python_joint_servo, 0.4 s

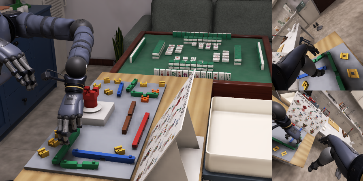R joints 92 77 -50 123 87 -99 43, 424 -334 329, 0 0 -100, 100 0 0, 96, tips 15 -12 123, 21 106 124, 4 106 125, -13 107 122, -28 104 102. L joints 90 -2 -97 72 98 -44 -9, 505 -211 99, 0 -4 -100, -17 99 -4, 64, tips 15 -7 124, 24 -86 126, 6 -86 125, -9 -40 66, -22 -39 59. Torso joints 610. Camera 1033 -1199 743, -26 87 -41, 96 28 -2
right.servo_j([1.605, 1.350, -0.875, 2.151, 1.516, -1.720, 0.751])
right.gripper.move(0.096)
right.move_thumb(0.015, -0.012, 0.123)
right.move_index(0.021, 0.106, 0.124)
right.move_middle(0.004, 0.106, 0.125)
right.move_ring(-0.013, 0.107, 0.122)
right.move_little(-0.028, 0.104, 0.102)
left.servo_j([1.569, -0.039, -1.696, 1.257, 1.713, -0.775, -0.159])
left.gripper.move(0.064)
left.move_thumb(0.015, -0.007, 0.124)
left.move_index(0.024, -0.086, 0.126)
left.move_middle(0.006, -0.086, 0.125)
left.move_ring(-0.009, -0.040, 0.066)
left.move_little(-0.022, -0.039, 0.059)
torso.move(0.610)

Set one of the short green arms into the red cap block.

right.servo_j([1.600, 1.350, -0.871, 2.155, 1.515, -1.719, 0.754])
left.servo_j([1.435, -0.211, -1.628, 1.016, 1.605, -0.796, -0.211])
left.gripper.move(0.065)
left.move_little(-0.022, -0.039, 0.060)
torso.move(0.611)
